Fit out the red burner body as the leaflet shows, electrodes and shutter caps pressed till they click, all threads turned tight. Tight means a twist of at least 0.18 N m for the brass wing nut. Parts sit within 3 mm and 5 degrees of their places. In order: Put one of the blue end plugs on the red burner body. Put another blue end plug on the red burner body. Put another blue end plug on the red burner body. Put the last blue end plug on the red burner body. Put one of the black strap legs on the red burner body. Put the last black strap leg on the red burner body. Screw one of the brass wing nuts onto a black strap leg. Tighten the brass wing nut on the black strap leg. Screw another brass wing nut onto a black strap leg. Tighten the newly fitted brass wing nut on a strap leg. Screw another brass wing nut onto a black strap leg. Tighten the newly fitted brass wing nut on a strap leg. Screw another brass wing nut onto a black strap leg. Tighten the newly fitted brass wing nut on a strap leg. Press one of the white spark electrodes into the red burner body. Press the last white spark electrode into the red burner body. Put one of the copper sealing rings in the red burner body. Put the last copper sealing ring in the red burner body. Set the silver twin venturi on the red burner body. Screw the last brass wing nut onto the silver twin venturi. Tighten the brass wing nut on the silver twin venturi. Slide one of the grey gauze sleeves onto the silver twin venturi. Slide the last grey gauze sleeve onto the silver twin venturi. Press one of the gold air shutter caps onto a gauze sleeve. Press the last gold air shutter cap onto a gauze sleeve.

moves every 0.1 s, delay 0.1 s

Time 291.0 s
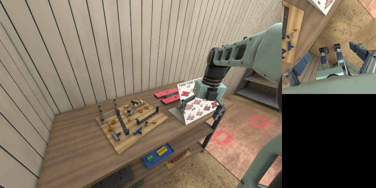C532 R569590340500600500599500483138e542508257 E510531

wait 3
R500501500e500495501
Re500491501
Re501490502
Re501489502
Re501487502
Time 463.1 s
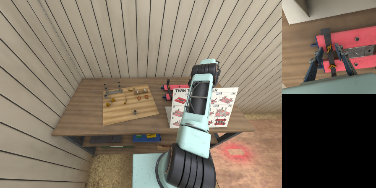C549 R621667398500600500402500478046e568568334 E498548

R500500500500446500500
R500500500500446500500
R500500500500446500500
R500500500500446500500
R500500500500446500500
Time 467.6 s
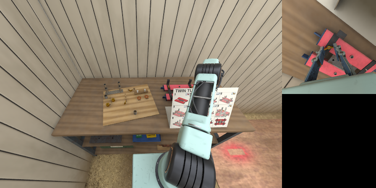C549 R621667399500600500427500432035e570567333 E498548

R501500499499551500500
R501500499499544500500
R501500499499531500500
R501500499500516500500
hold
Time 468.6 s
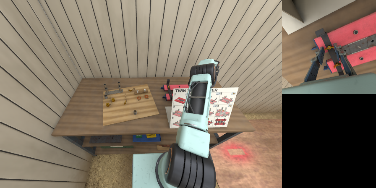C549 R621667398500600499401500512043e567569335 E498548

hold
hold
hold
R500495500
R499488500
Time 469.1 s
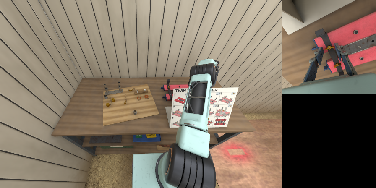C549 R621667398500600499401501513046e567569335 E498548

R496481500501497500500
R489478501500492500500
R474483502500483501500
R460492504500473501500
R451497505499466500500
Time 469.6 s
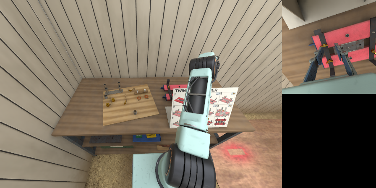C549 R613658399500600500400500493046e563561334 E498548

R447499505499463500500
R446500505500463500500
R445500505500463501500
R446499505499463501500
R446500505499462500500
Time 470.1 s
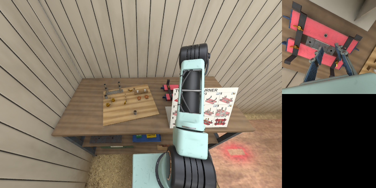C549 R584658402500600500429500430046e548548333 E498548

R446500505500462500500e484489497
R446500505500463501500
R446499506499463501500
R446500505499463501500
R445500506500462501500
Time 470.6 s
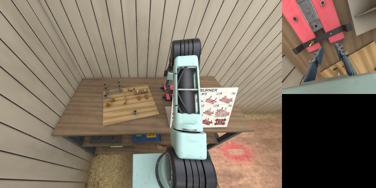C549 R551658405500600499500499400046e536543331 E498548

R445500505500462500500
R446500505500463500500
R445500506500462501500
R447500506500463501500
R446500505500463501500
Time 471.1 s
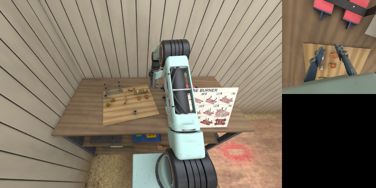C549 R520658408500600499567499426046e526544332 E498548

R445502504500462500500
R445502505500462500500
R445502506500463500500
R447503506500463501500
R451503505500466501500
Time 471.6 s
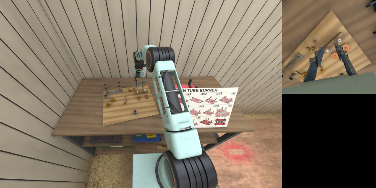C549 R490659411501600499599499489046e515553335 E498548

R456503504500470500500
R468502503500478500500
R481502502500487501500
R492500501501494501500
hold
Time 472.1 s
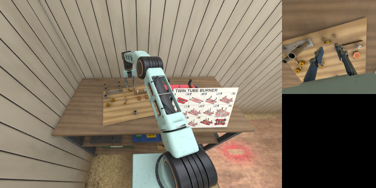C549 R475660412501600499597499525046e508561336 E498548

hold
hold
R500508501
R500516501500499500500
R500523500
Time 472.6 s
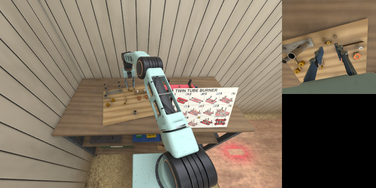C549 R475662413501600500597500525046e508561337 E498548

R500524500
R500519500500500501500
R500512500
R500505500
hold
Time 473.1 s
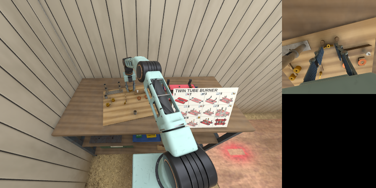C549 R475671412500600500597500526046e508567338 E498548

hold
R500500500500500500460
R500500500500500500460
R500500500500500500460
R500500500500500500464
hold
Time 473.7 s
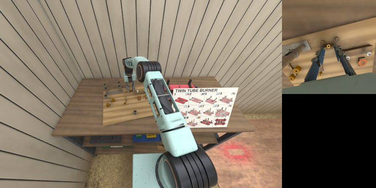C549 R475671412500600500597500526035e508567338 E498548

hold
hold
hold
R500494500
R501486500500499500500
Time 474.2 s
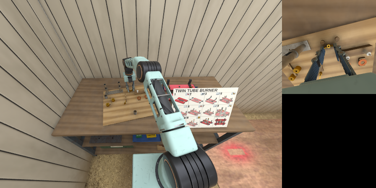C549 R475671412500600500597500526035e508567338 E498548

R507477499500495500500
R516472497500490500500
R528469496499483500500
R538470494499476500500
R544476493499472500500
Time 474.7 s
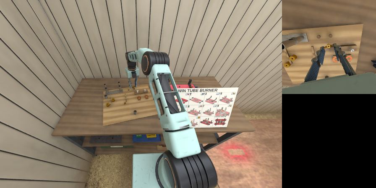C549 R484657411500600500589500545035e513556336 E498548

R547481493499470499500
R549489493499468499500
R550495493499467500500e539487494
R552498493500467500500
R552499492500466500500
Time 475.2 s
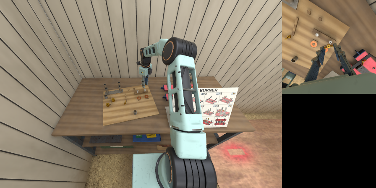C549 R514650407500600500543500590035e537542331 E498548

R551500492499466500500
R552501492499467500500
R553501492499466500500
R552501493500466500500
R551504493500466500500
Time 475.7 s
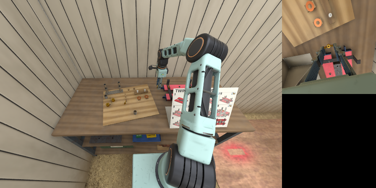C549 R542650403500600500479500598035e557540326 E498548

R549507493500467500500
R547511493500469499500
R543513493500473499500
R530510495500480500500
R518506497500488500500
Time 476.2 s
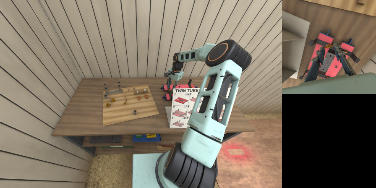C549 R566656399500600500433500574035e572544322 E498548

R508503499500494500500
hold
hold
hold
R500504500
R500508500
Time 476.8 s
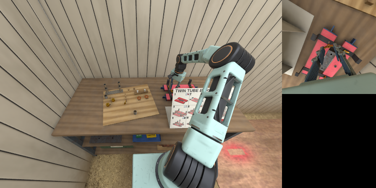C549 R568657399500600500429500570035e573545321 E498548

R499514500
R499517500
R499515500
R499511500
R500508500
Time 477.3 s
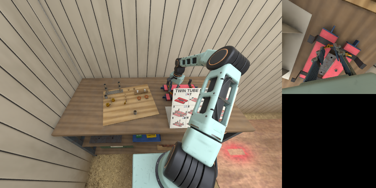C549 R568665399500600500429500570035e574549324 E498548

R500507500
R500504500
hold
hold
R501502499501516500500
R502502498501533500500
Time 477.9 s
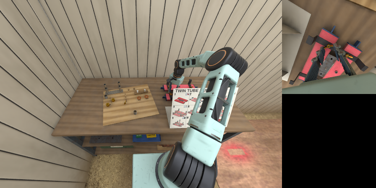C549 R568666399500600500431500572035e573549324 E498548

R502502498500545500500e491495502
R501502497500551500500
R501502497500554499500
R500502497500554499500
R500502497500554500500
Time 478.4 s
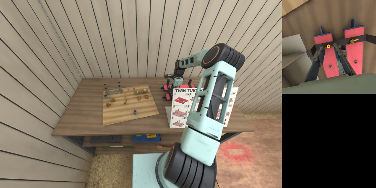C549 R568666398500600500514500599035e566545326 E498548

R499502497500554500500
R499502497500555500500
R498502498499555500500
R498502498499554499500
R498502498499554499500
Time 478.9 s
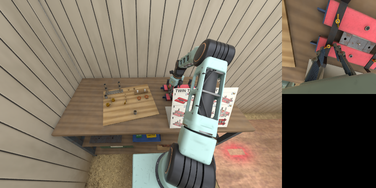C549 R567666397500600500592500540035e557543328 E498548

R498502499500555500500
R497502499500555500500
R497502500499555500500
R498502501499555500500
R498502501500554500500
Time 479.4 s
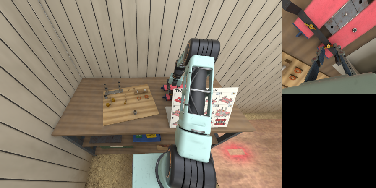C549 R566666397500600500587500450035e549542329 E498548

R498502501500555500500
R499502502500555500500
R499502502500555500500
R500502502500555500500e487505504
R500502502500555500500
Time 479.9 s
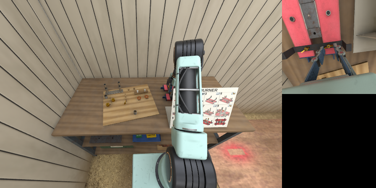C549 R565666398499600500503500400035e540544332 E498548

R501502502500554500500
R501502502500553500500
R501502501500548500500
R501501501500539500500
R501501500500522500500
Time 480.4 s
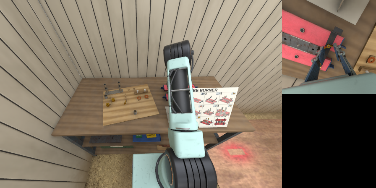C549 R566666399499600501414500449035e531547334 E498548

R500501500
R500501500500502500500
hold
hold
R500501500500500500511
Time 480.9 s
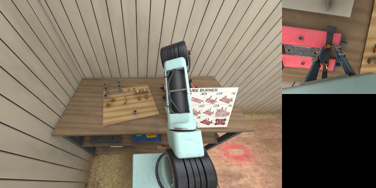C549 R566666399499600501408500460035e531548334 E498548

hold
R500501500
hold
R500500500500497500500
R500500499500484500500
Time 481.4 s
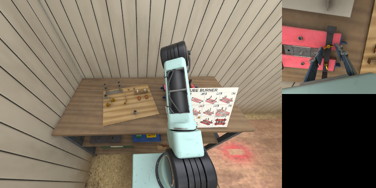C549 R566667399499600501408500460046e531548334 E498548

R500500499500469500500
R500500498500456500500
R500499498500449500500
R500500497500447500500
R501500498500445500500
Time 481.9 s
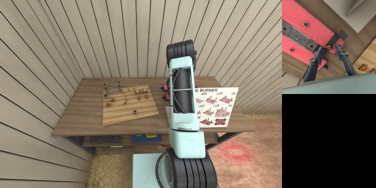C549 R566667398499600500458500409046e538545333 E498548

R502500499500445500500
R502500500500447500500
R501500500500446500500
R500500500500445500500
R500500500500446500500
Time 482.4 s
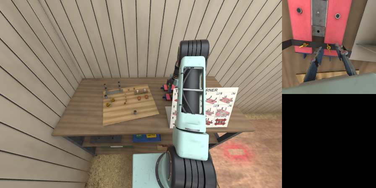C549 R567667397500600500549500413046e545543331 E498548

R500500500499446500500
R501500500499447500500
R500500500500447500500
R500500500500447501500
R500500500500446501500
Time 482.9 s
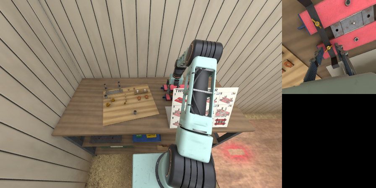C549 R567667397500600499600500507046e555544329 E498548

R500500500500447500500
R500500500500446500500
R500500500500446500500
R500501500500446500500
R500501500500446500500
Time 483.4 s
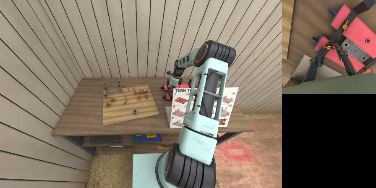C549 R567666398501600500554500584046e562545327 E498548

R500500500500448500500
R500500500500454500500
R500500500500462500500
R500500500500478500500
R500500500500493500460
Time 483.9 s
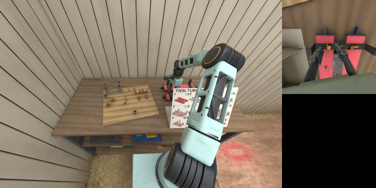C549 R567667398501600501466500594046e570547325 E498548

R499500500500499500460
R499500500500500500460
R500500500500501500465
hold
hold
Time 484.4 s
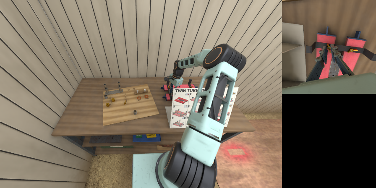C549 R567667398501600501460500592004e570547324 E498548

hold
hold
R500500500500502500500
R500500500500517500500
R500500500500534500500
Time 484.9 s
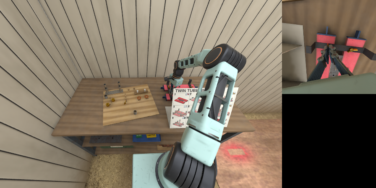C549 R567667398501600501464500593003e569547325 E498548

R500500500500546500500
R500500500500554500500e488497504
R500500500500557500500
R500500500500557500500
R500500500500557500500
